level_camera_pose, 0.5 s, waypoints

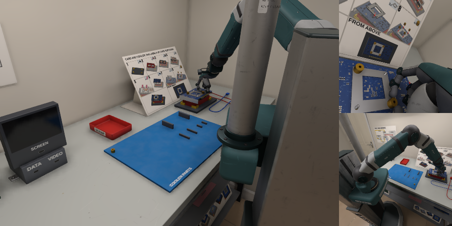R 187 410 1120, 0 100 0, -21 0 98, 0, tips 8 35 106, 27 56 107, 7 43 73. Base. Camera 478, 1 43 90, 100 -2 0
R547603530500600500479500598000t500500500i500500500m500500500 B500500500

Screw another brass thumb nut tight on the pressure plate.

Rt508505499i495495498
